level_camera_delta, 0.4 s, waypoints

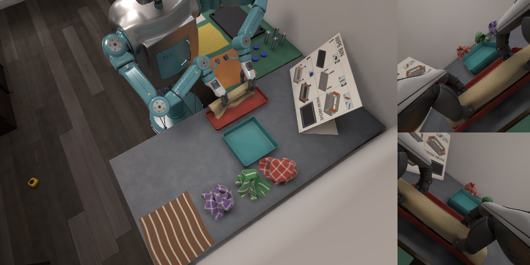R 76 938 645, 18 98 -1, 51 -10 -85, 29, tips 15 25 124, 22 69 126, 4 69 126. L 205 936 723, -3 99 -14, -53 10 84, 28, tips 15 -26 124, 22 -69 125, 4 -70 125. Base. Camera 1781, -4 90 44, 100 5 0

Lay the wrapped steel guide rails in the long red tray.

R517508470502500501485t503531489i499478493m500489496 L516508470502500501485t503472490i499520494m500509497 B500500500
